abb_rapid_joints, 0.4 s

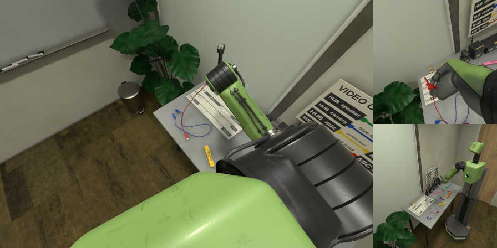R joints 4 32 130 -106 139, 476 -356 360, 79 4 -62, -28 -86 -42, 7, tips 15 36 124, 24 58 125, 6 58 125, -10 43 56. Torso joints 932. Base. Head -28 62. Camera 107 -31 840, 42 -22 -88, -47 -88 0
MoveAbsJ [3.8,32.3,130.3,-106.2,139.4], vmax, fine, tool0;
g_MoveTo 6.5;
Set_thumb [14.7,36.2,124.2];
Set_index [24.1,57.7,125.5];
Set_middle [5.6,57.8,125.1];
Set_ring [-10.0,43.0,55.7];
Set_torso [931.5];
Set_base [0.0,0.0,0.0];
Set_head [-27.8,62.0];

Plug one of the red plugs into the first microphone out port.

MoveAbsJ [3.9,32.2,130.3,-106.3,139.4], vmax, fine, tool0;
g_MoveTo 0.0;
Set_thumb [17.8,57.8,115.5];
Set_index [21.6,46.0,120.8];
Set_middle [5.2,47.1,120.2];
Set_ring [-9.9,42.6,56.0];
Set_base [0.5,0.0,-5.1];
